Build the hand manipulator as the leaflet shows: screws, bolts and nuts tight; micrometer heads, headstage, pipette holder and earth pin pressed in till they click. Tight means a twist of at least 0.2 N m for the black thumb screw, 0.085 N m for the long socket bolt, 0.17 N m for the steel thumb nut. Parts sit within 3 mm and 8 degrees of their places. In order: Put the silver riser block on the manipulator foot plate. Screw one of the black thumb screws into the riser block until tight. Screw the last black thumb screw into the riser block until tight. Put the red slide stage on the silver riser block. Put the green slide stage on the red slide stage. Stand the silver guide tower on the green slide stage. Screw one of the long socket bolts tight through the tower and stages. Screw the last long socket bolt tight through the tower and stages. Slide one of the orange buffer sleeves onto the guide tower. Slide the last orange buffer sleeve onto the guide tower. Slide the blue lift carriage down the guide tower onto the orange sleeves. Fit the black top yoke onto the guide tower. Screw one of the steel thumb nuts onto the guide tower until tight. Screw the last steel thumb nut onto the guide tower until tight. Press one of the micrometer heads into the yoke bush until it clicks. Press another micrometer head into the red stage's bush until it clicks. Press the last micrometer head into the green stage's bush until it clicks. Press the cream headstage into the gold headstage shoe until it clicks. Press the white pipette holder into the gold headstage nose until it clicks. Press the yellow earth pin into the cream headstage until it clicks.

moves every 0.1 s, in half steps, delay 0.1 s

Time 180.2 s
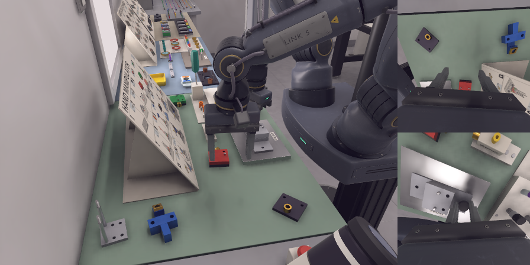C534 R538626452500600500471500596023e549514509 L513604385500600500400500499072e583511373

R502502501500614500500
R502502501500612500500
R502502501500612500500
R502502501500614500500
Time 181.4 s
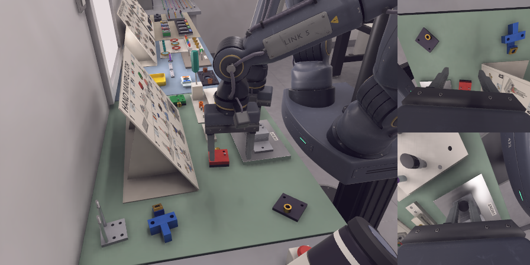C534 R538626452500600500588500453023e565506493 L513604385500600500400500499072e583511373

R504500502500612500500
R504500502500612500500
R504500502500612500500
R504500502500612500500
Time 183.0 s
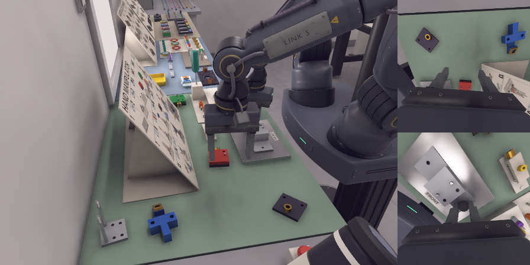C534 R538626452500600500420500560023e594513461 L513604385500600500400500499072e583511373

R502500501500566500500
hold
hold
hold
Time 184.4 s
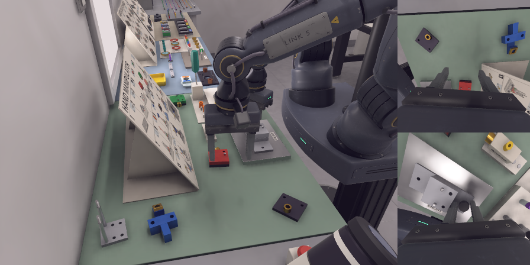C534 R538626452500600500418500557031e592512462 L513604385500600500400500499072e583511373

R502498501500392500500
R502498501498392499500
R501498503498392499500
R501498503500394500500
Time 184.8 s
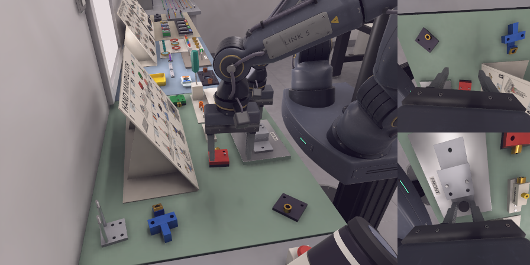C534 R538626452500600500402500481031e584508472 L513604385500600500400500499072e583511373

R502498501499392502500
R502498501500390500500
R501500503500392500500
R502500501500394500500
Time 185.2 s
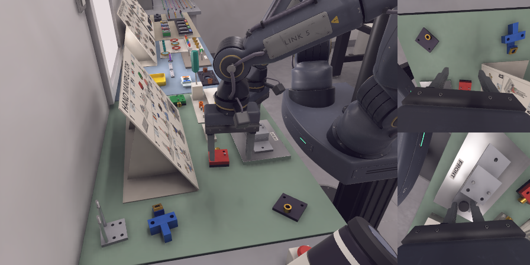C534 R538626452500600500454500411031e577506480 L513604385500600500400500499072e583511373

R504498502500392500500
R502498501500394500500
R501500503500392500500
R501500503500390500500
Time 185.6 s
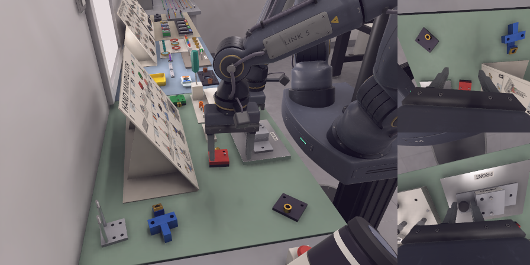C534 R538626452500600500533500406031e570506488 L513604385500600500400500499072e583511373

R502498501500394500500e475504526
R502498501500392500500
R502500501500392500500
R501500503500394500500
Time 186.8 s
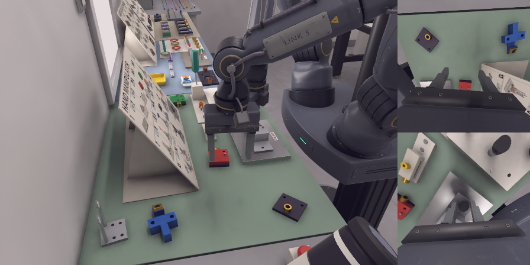C534 R538626452500600500548500588031e553511504 L513604385500600500400500499072e583511373

R502500501500392500500
R502500501498392499500
R502500501498392499500
R501500503500390500500
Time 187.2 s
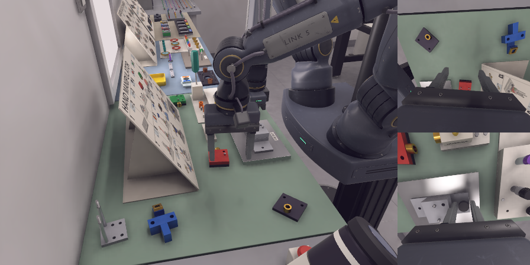C534 R538626452500600500459500591031e548515509 L513604385500600500400500499072e583511373

R502498501499394502500
R502498501500392500500
R502500501500406500500
R502500501500428500500
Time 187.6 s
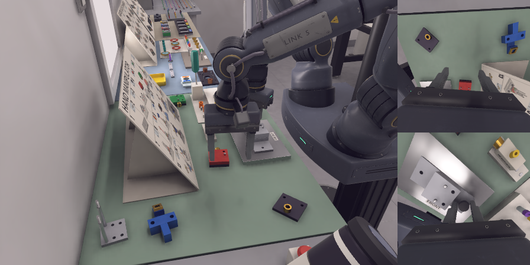C534 R538626452500600500411500545031e543519513 L513604385500600500400500499072e583511373

R504500502500446500500e469530523
R504500502501452498500e433576548
R501500503500464500500e426594553
R497498501 L501500503
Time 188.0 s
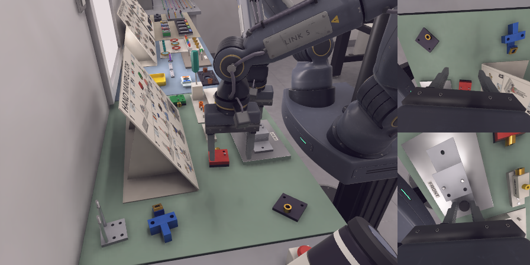C534 R538626452501600500400501506031e532532521 L513604385500600500400500499072e583511373

hold
hold
R502500501500500500469
hold
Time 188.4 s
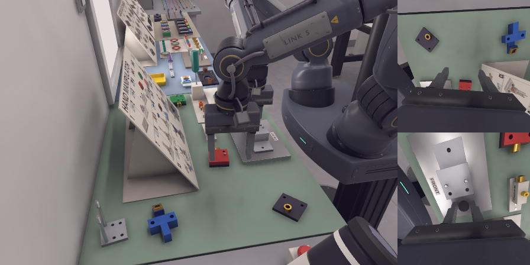C534 R538626452500600500400500502031e531533522 L513604385500600500400500499072e583511373

hold
hold
hold
hold
R502498501500524500500
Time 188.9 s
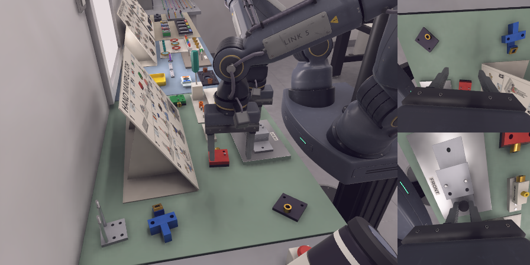C534 R538626452500600500400500502023e531533522 L513604385500600500400500499072e583511373

R502498501500566500500
R502498501500596500500e515478492
R502498501500608500500
R502498501500608500500
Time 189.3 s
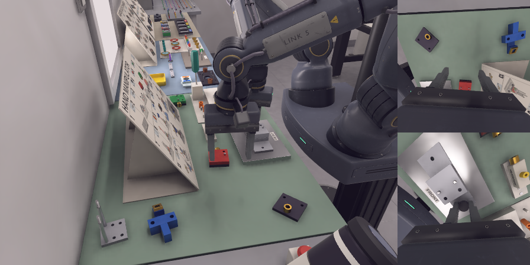C534 R538626452500600500419500559023e534529520 L513604385500600500400500499072e583511373

R502498501500608500500
R502498501500606500500
R502498501500608500500
R502498501500606500500
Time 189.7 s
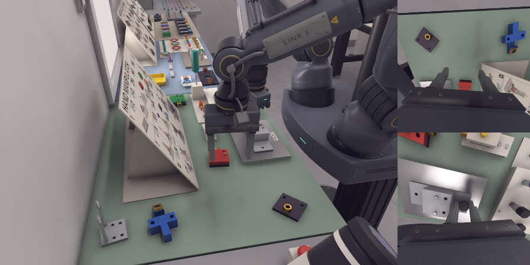C534 R538626452500600500486500599023e539523516 L513604385500600500400500499072e583511373

R502498501500608500500
R502498501500606500500
R501498503500606500500
R501498503500606500500
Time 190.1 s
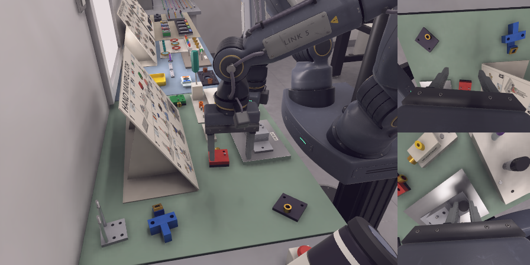C534 R538626452500600500552500585023e544518512 L513604385500600500400500499072e583511373

R501498503500606500500e519484483
R501498503500606500500
R501498503500606500500
R501498503502608501500
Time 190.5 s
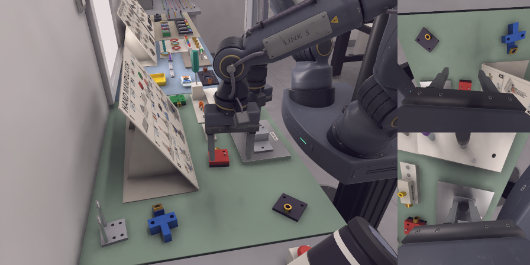C534 R538626452500600500597500522023e549514508 L513604385500600500400500499072e583511373

R501498503502606501500
R503498504500608500500
R503498504500606500500
R503498504500606500500
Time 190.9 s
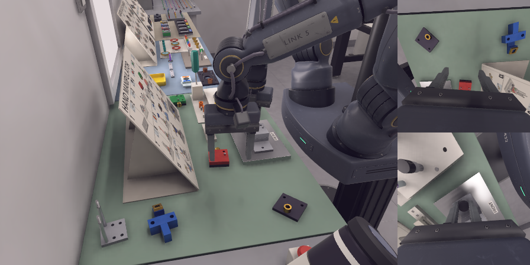C534 R538627452500600500579500438023e554511503 L513604385500600500400500499072e583511373

R504498502500608500500
R504498502500606500500
R504498502500606500500
R504498502500606500500
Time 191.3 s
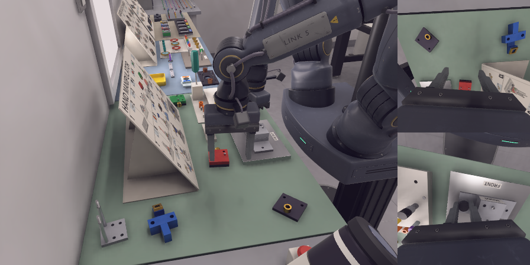C534 R538627452500600500511500401023e560508498 L513604385500600500400500499072e583511373

R504498502500606500500
R504498502500606500500e521494479
R504498502500608500500
R504498502500606500500
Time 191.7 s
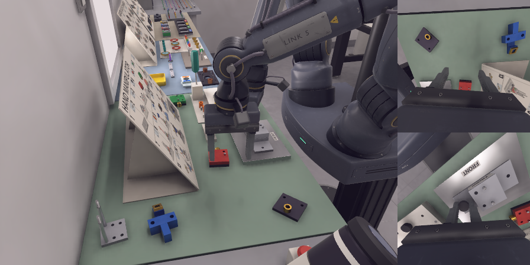C534 R538627452500600500437500423023e565506493 L513604385500600500400500499072e583511373

R504498502500606500500
R502498501500606500500
R502498501500606500500
R502498501500606500500
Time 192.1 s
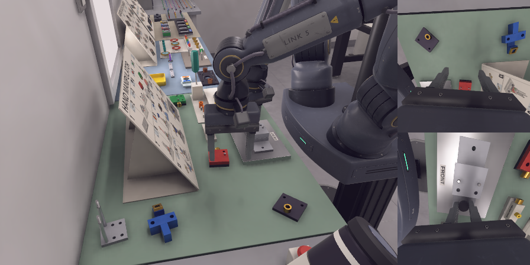C534 R538627452500600500402500481023e572506486 L513604385500600500400500499072e583511373

R502498501500606500500
R502496501500584500500
R502496501500540500500
R502496501500510500500
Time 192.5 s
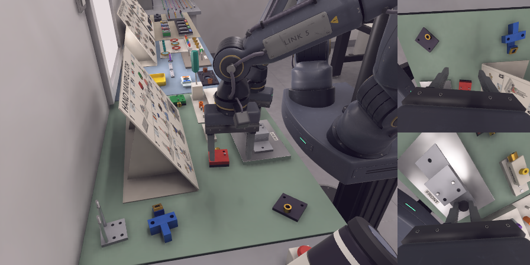C534 R538627452500600500411500545023e577506481 L513604385500600500400500499072e583511373

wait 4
R502494501
hold
hold
R502494501500500500510
R502494501500500500508
hold
hold
hold
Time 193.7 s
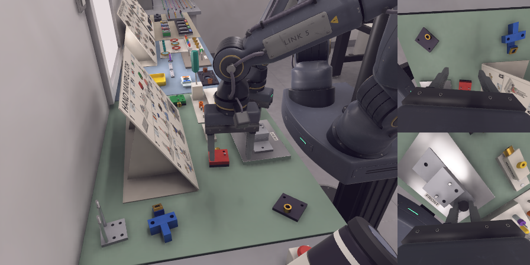C534 R538626452500600500412500547031e577506481 L513604385500600500400500499072e583511373

hold
R501500503500476500500
R501500503500434500500
R501500503500404500500
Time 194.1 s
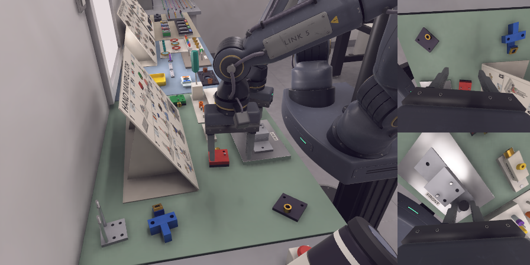C534 R538626452500600500403500526031e575506483 L513604385500600500400500499072e583511373

R501498503500394500500
R502498501500390500500
R504498502498390499500e464504538
R502500501498390499500
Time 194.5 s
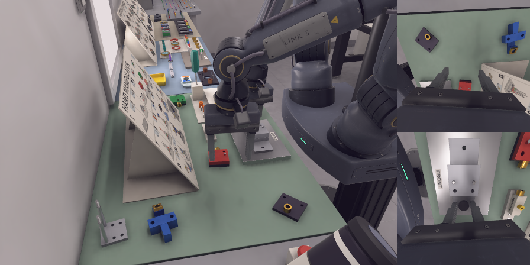C534 R538626452500600500409500458031e569506490 L513604385500600500400500499072e583511373

R501500503500392500500
R502498501500394500500
R502498501500392500500
R501498503500392500500
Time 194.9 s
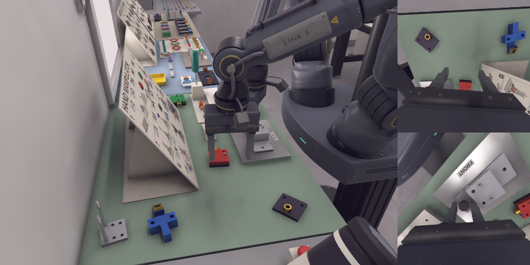C534 R538626452500600500477500403031e562507496 L513604385500600500400500499072e583511373

R502500501500392500500
R502500501500392500500
R502500501500392500500
R501498503500390500500
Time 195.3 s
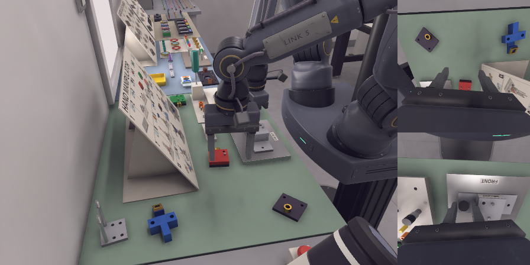C534 R538626452500600500555500416031e557509501 L513604385500600500400500499072e583511373

R502498501500394500500
R502500501500392500500
R502500501500392500500
R501498503500392500500
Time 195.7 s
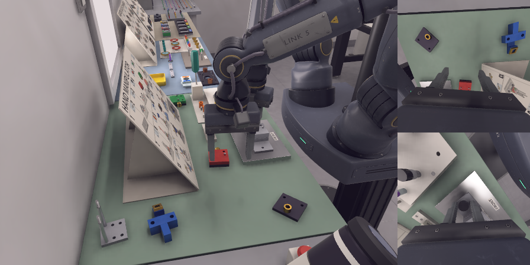C534 R538626452500600500596500471031e552512506 L513604385500600500400500499072e583511373

R502498501500392500500
R502500501500390500500e470522526
R502500501500394500500
R501500503500394500500
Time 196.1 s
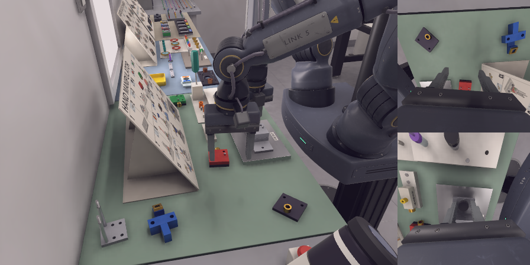C534 R538626452500600500587500549031e546516511 L513604385500600500400500499072e583511373

R502498501500392500500
R502498501500392500500
R502500501500390500500
R502500501500392500500
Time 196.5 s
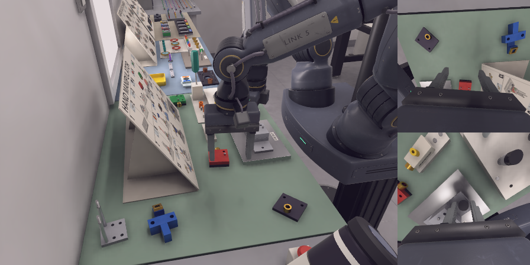C534 R538626452500600500525500597031e541521515 L513604385500600500400500499072e583511373

R502498501500394500500
R502500501498392499500 L502498501
R502500501498390499500
R502500501500392500500
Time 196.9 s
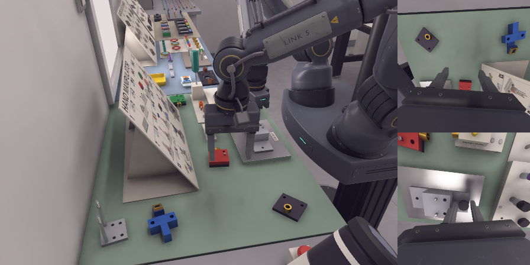C534 R538626452500600500441500580031e536526519 L513604385500600500400500499072e583511373

R502498501499390502500e474534518
R502498501499406502500
R502500501500432500500
R502500501500448500500
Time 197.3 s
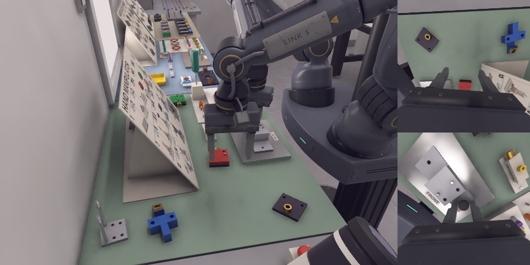C534 R538626452500600500403500525031e532532522 L513604385500600500400500499072e583511373

R502500501500454500500e484526510
R502500501500464500500e478536514
R499498502500482500500
R502498501
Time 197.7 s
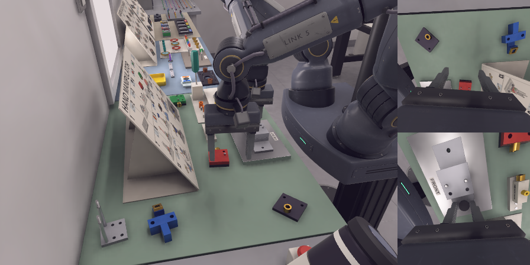C534 R538626452500600500400500500031e529537524 L513604385500600500400500499072e583511373

hold
R502500501500500500469
hold
hold
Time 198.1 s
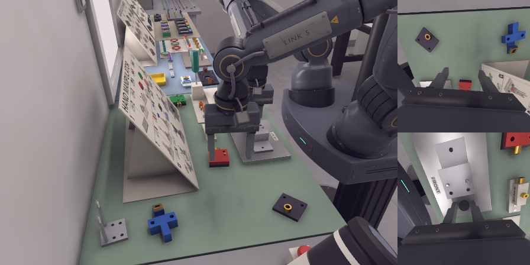C534 R538626452500600500400500499030e529537524 L513604385500600500400500499072e583511373

hold
hold
hold
R502498501500524500500
R502498501500566500500
